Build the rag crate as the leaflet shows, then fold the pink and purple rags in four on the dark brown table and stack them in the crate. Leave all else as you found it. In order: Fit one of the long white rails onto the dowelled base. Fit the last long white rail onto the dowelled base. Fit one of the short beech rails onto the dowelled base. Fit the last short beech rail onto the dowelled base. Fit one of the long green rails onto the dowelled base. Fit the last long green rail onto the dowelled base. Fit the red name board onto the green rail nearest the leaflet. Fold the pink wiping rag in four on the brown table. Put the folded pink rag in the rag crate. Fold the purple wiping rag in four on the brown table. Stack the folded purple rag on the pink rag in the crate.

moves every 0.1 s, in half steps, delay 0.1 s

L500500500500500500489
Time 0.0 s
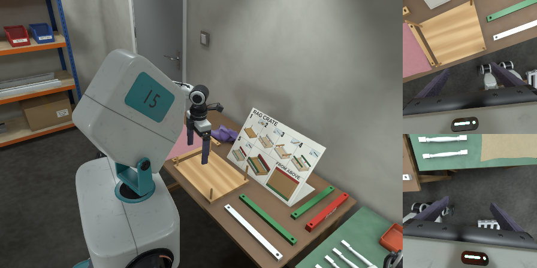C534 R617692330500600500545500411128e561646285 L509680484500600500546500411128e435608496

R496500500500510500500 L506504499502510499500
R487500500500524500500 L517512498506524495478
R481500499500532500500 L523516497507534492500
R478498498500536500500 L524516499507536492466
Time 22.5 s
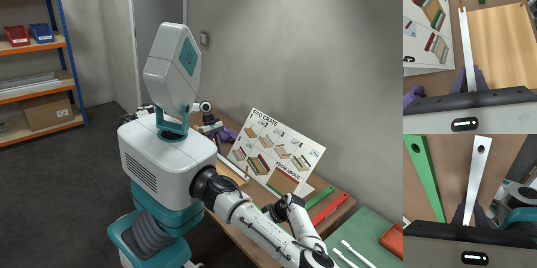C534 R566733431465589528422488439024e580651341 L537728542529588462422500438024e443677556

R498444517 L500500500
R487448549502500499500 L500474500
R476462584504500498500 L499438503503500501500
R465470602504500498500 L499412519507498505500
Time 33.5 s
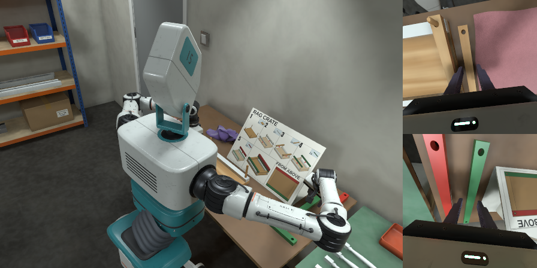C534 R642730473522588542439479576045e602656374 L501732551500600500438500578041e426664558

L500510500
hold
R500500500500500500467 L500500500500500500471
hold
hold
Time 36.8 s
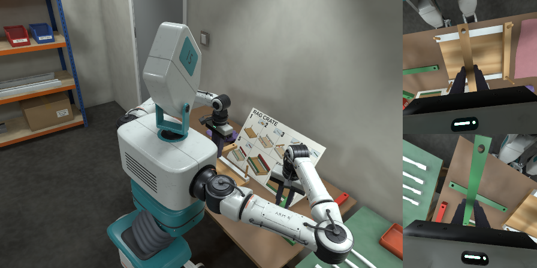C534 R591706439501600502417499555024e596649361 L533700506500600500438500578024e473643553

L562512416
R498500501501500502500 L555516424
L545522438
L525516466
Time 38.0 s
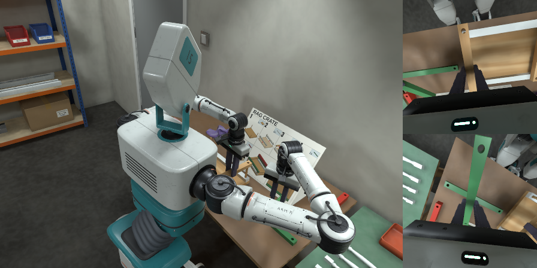C534 R588706441500600500416500554024e599648367 L547708486500600500438500578024e495646539

L500534500
L500532500
L500528500
L500538500e499514503
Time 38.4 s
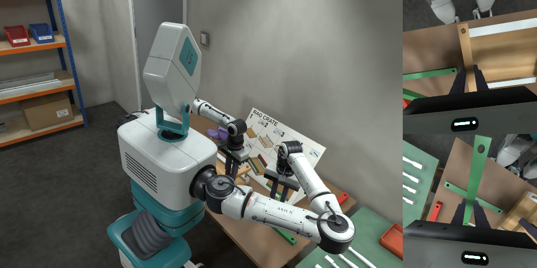C534 R588706441500600500416500554024e599648367 L547715486499600500438500578024e495650539

L500550500e500516500
L500544500e498522501
L500530500e498520501
L500516500e500506500
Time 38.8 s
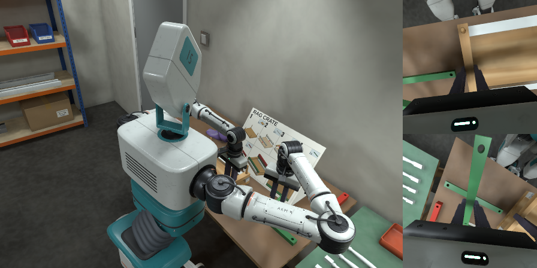C534 R588706441500600500416500554024e599648367 L547724486500600500438500578024e495654539

hold
L500502500
hold
L500502500500500500518
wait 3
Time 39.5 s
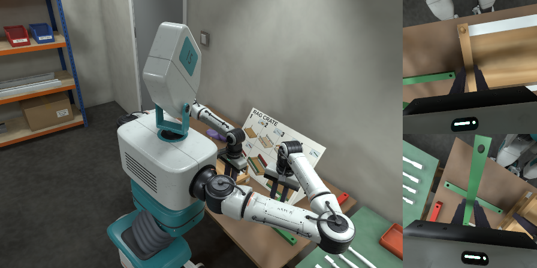C534 R588706441500600500416500554024e599648367 L547725486500600500438500578024e495655539

hold
hold
L500494500
L500470500
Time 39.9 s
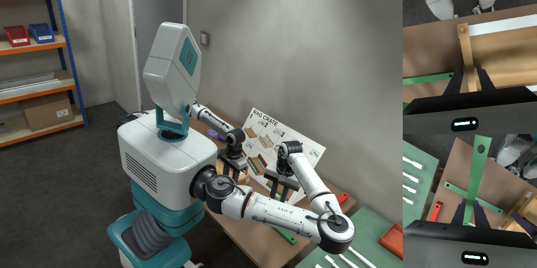C534 R588706441500600500416500554024e599648367 L547726486500600500438500578042e495655539

R496496502500498500500 L499446503500496500500
R473486514504488498500 L494448514500482500500
R447474528507478496500 L486464530500468500500
R431464541511472494500 L480476544500462500500
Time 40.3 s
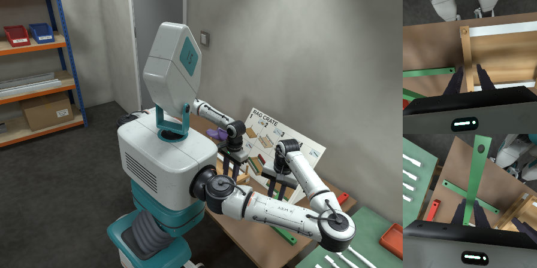C534 R584704443501600502412500548024e600647368 L546716488500600500431500572042e494651540

R426462548512468496500 L475480556500462500500
R424466553510466497500 L473480561500464500500
R422470559511466499500e515468580 L472482564500464500500
R423478560512468498500e511468578 L472484567501462502500
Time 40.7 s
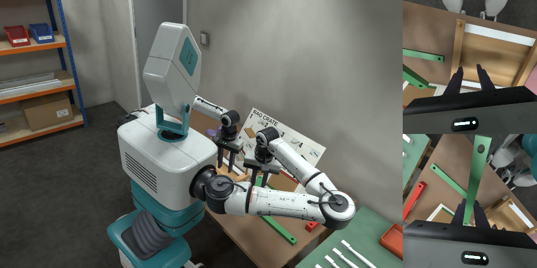C534 R570697452503600509404501529024e604643381 L542712498500600500415500553042e485649547

R423486560513468500500e504474581 L470484568501462502500
R421494561513466500500 L472482567500462500500
R421500561513466502500 L472482567500464500500
R418508559513466502500 L472482567501464502500e445484520
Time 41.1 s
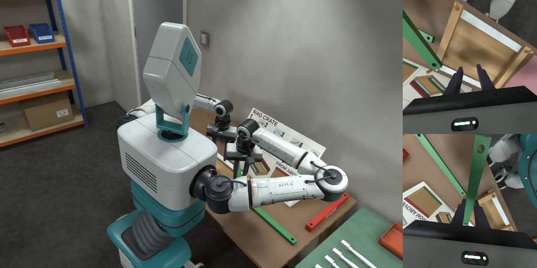C534 R551694467501598520400501501024e605636400 L535708515501600500403501523042e473647554

R417516557513466502500 L470482568501462502500
R414522556513468502500 L470480568500462500500
R411526555513468504500e479508585 L469482570500464500500
R412530552513468504500e476512580 L469484570501464502500
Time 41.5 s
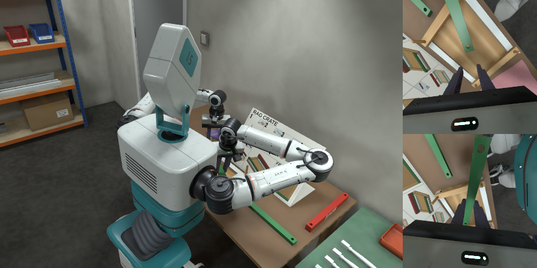C534 R532698479494596528403500476024e602637420 L528704529500600500400500495042e460645558

R414532552512468505500 L471486569501462502500
R417532552513468507500 L471492569500462500500
R422532550513466507500 L473496568500462500500
R439532539513466507500 L473504566500464500500
